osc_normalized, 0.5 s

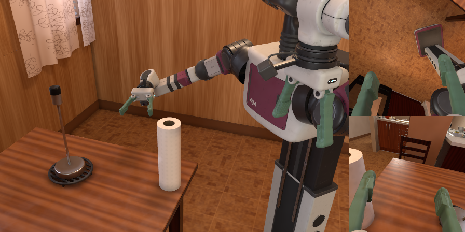R 364 -425 1019, 58 78 -23, 78 -61 -11, 100. L 271 287 1325, 0 0 -100, 0 -100 0, 100. Camera 703 684 1652, -36 -79 -49, -91 41 -1

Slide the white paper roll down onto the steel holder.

[-0.536, 0.284, -0.167, 0.176, -0.257, 0.241, -1.00, 0.000, 0.000, 0.000, 0.000, 0.000, 0.000, -1.00]
